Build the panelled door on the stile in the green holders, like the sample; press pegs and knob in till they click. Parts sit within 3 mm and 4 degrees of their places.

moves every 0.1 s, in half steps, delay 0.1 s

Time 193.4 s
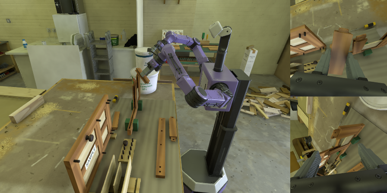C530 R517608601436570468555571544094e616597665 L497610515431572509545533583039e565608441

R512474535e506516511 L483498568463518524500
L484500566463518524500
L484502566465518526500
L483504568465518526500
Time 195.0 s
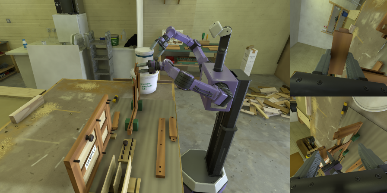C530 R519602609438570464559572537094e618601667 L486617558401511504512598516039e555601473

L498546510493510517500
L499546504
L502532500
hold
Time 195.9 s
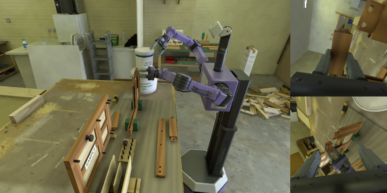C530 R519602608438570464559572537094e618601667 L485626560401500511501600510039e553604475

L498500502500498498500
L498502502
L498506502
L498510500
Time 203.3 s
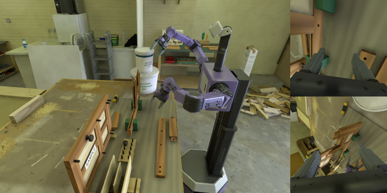C530 R519602609438570464559572537094e618601668 L519678522456589506589545490068e563616439

L558518450495496452500
L562516448494496454500
L564516449494496454500
L562514452495498460500e518516477
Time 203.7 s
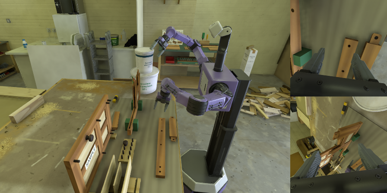C530 R519602608438570464559572537094e618601668 L529681514481598502598519491068e567617434

L553512457496498469500e518514477
L536508468496500479500
L520504481498500487500
hold
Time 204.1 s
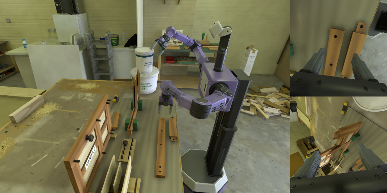C530 R519602608438570464559572537094e618600668 L537683507499600500600501491068e570619430

hold
hold
hold
L513512498
L529524497
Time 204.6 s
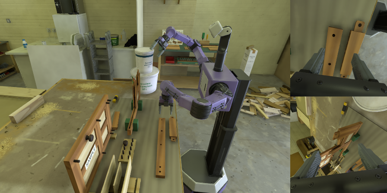C530 R519602609438570464559572537094e618600668 L537683506501600500600499491068e570619430

L551544497
L566558496500500502500
L568574494
L560580495
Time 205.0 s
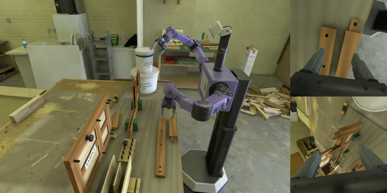C530 R519602609438570464559572537094e618600668 L544689506500600500600500491068e572622428

L539584497
L518578499
L506564501
L502548500
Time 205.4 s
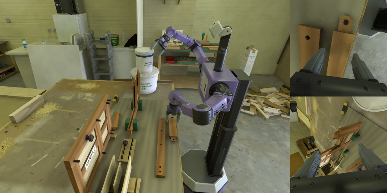C530 R519602608438570464559572537094e618600668 L552703505500600500600500491068e572627427

L502528500
hold
hold
L498500500500500500460
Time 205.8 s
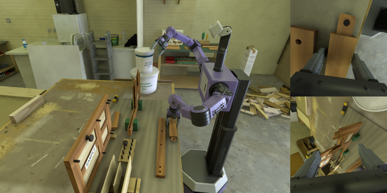C530 R519602608438570464559572537094e618600668 L552709505500600500600500491068e571629428

L498500500500500500460
L500500500500500500460
L500500500500500500490
L500500500500500500490
L500500500500500500490
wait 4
L500480500
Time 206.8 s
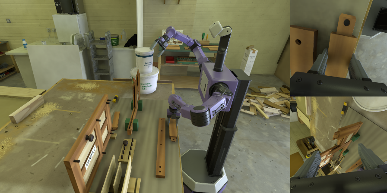C530 R519602608438570464559572537094e618600668 L552709505500600500600500491050e571629428

L496460497498502502500
L481442490493508507500
L463436481485514514500e502470502
L439438468480520521500
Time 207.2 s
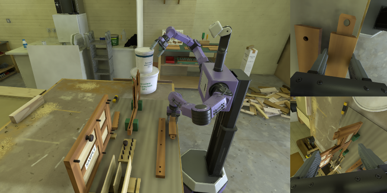C530 R519602608438570464559572537094e618600668 L551703505498600498599502489050e572627427

L420440459475524526500
L405444452475524528500
L402448449472524529500
L402450449472524529500
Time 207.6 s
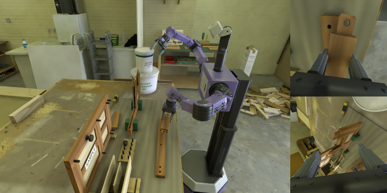C530 R519602608438570464559572537094e618601668 L539694499484598488596512476050e572621428

L403452452472526529500
L405452454474526530500
L409454455474526530500
L410456457474526532500
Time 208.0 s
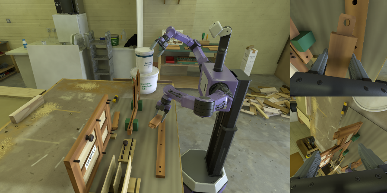C530 R519602609438570464559572537094e618601668 L521685490463590476587524458050e573615428

L414456458474526532500
L417456462474526532500
L421458465474526530500e510498492
L427460468474526530500
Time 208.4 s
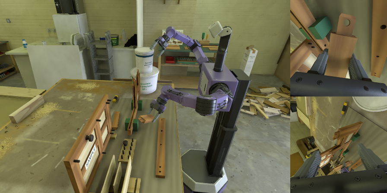C530 R519602608438570464559572537094e618601668 L506678483444578471575531441050e575612428

L430460469474526530500
L434462474476528530500
L437462476476528530500
L441464479476528530500
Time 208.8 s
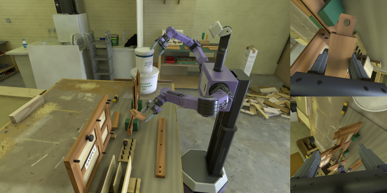C530 R519602608438570464559572537094e618601668 L494671478428562471558533426050e577613426

L444464482476528530500
L448466486476528530500
L452468487476528530500
L457470492476528530500
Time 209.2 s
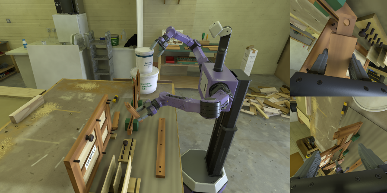C530 R519602608438570464559572537094e618601668 L485665475414545476540530413050e579614424

L460472495475528528500
L464472497475528528500
L467476500477528528500
L471480503477528528500
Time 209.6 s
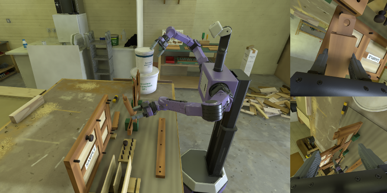C530 R519602608438570464559572537094e618601668 L478661474405527486520521404050e581617422

L475484506477528528500
L480490511477528528500
L486500512477526526500
L492512513480524523500
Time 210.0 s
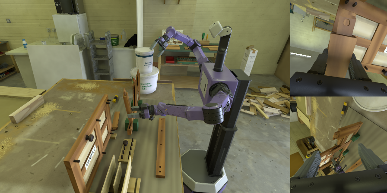C530 R519602608438570464559572537094e618601668 L473658475400509500501509400050e582620420

L496524509483518517500
L499534506490512512500e489524504
L499540504e484520507
L500530502e491514502
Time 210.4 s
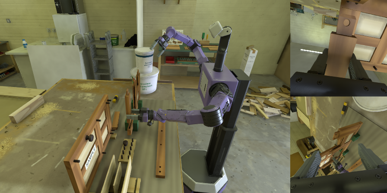C530 R519602608438570464559572537094e618601668 L472663476400500509491500400050e582623420

hold
hold
hold
hold
hold
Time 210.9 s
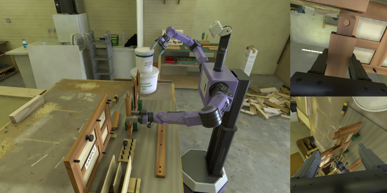C530 R519602608438570464559572537094e618600668 L472666476400500510490500400050e580625421

hold
L500500500502502500500
L500504500
L500508500
L500512500
L500512500
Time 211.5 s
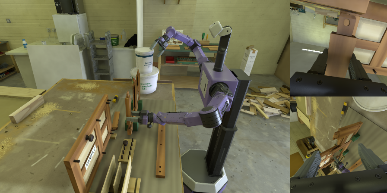C530 R519602608438570464559572537094e618600668 L472666476401499511489500401050e580625421

L502512500
L502514500
L502514500
L500514500
